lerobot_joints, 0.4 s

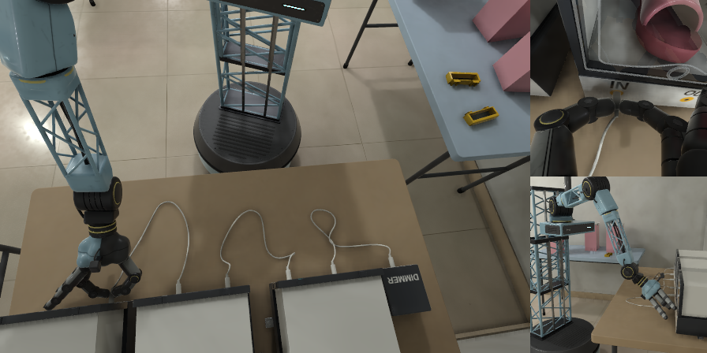R joints 24 73 11 87 -40 -31 86, 937 -143 47, 78 18 -60, 32 -94 13, 5, tips 0 -17 159, 30 123 159, 0 11 160, -30 122 160. Torso joints 640. Camera 859 190 883, -38 -2 -92, -22 97 7
{"j1.pos": 24.4, "j2.pos": 73.2, "j3.pos": 11.1, "j4.pos": 87.4, "j5.pos": -40.2, "j6.pos": -31.4, "j7.pos": 85.6, "grip.pos": 3, "thumb_x.pos": 0.0, "thumb_y.pos": -17.4, "thumb_z.pos": 158.6, "index_x.pos": 30.3, "index_y.pos": 123.0, "index_z.pos": 158.5, "middle_x.pos": 0.0, "middle_y.pos": 10.7, "middle_z.pos": 160.5, "ring_x.pos": -30.3, "ring_y.pos": 121.8, "ring_z.pos": 159.7, "t1.pos": 639.7}

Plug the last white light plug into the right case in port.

{"j1.pos": 24.2, "j2.pos": 73.5, "j3.pos": 11.4, "j4.pos": 86.3, "j5.pos": -40.3, "j6.pos": -30.6, "j7.pos": 85.9, "grip.pos": 0, "thumb_x.pos": 0.0, "thumb_y.pos": -4.7, "thumb_z.pos": 150.5, "index_x.pos": 30.3, "index_y.pos": 126.1, "index_z.pos": 155.4, "middle_x.pos": 0.0, "middle_y.pos": -8.9, "middle_z.pos": 147.1, "ring_x.pos": -30.3, "ring_y.pos": 124.5, "ring_z.pos": 157.1, "t1.pos": 639.7}
